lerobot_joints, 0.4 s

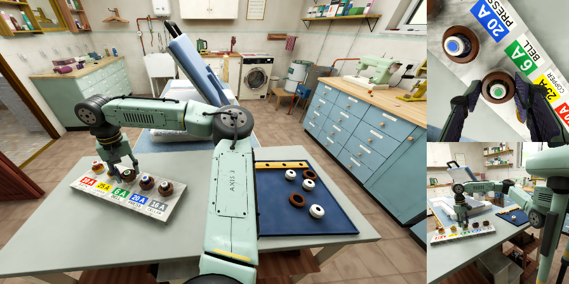R joints 14 109 -85 98 110 -92 56, 626 307 78, 0 0 -100, -48 87 0, 49. Torso joints 580. Base. Camera 243 -1 504, 80 -1 -60, -1 -100 0
{"j1.pos": 14.0, "j2.pos": 108.9, "j3.pos": -84.8, "j4.pos": 98.2, "j5.pos": 109.6, "j6.pos": -92.2, "j7.pos": 56.4, "grip.pos": 41, "t1.pos": 580.3, "forward.pos": 0.0, "left.pos": 0.0, "turn_left.pos": 0.0}

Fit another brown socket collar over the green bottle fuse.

{"j1.pos": 14.1, "j2.pos": 108.0, "j3.pos": -85.6, "j4.pos": 98.8, "j5.pos": 108.6, "j6.pos": -91.4, "j7.pos": 56.7, "grip.pos": 38, "t1.pos": 580.3, "forward.pos": 0.0, "left.pos": 0.0, "turn_left.pos": 0.0}
